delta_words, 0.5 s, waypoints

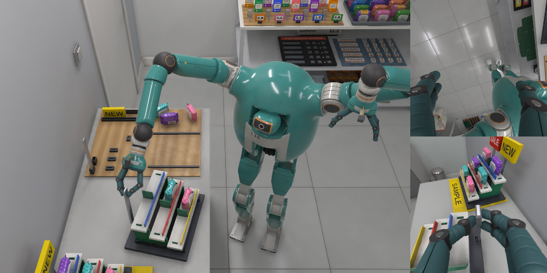R -312 1275 918, -26 63 -73, -95 -6 29, 3, tips 0 -11 145, 12 10 147, -12 10 147. L 497 1020 990, 0 100 0, -93 0 38, 126, tips 0 75 145, 12 -74 147, -12 -74 147. Base. Camera 1543, -1 73 69, 100 1 0

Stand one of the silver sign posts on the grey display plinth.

R right 3 down 3 away 2 ccw 1 tipright 1 close 3t500512494i500490496m500490495 L down 1 tipaway 0 B500500500
